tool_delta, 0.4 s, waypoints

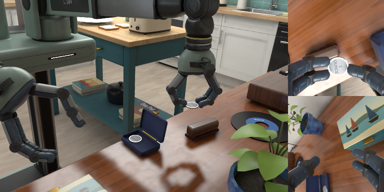R -129 254 385, 77 61 -17, -63 69 -37, 55, tips 0 -37 145, 12 36 147, -12 36 147. L 136 297 609, 4 100 -2, -99 4 -15, 25, tips 0 26 130, 12 -17 131, -12 -17 131. Camera 1241, 2 41 91, 100 -4 0

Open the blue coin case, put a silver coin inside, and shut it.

R505506496500500500501t500500500i500500500m500500500 L522571488505504559485t500492497i500505498m500505497
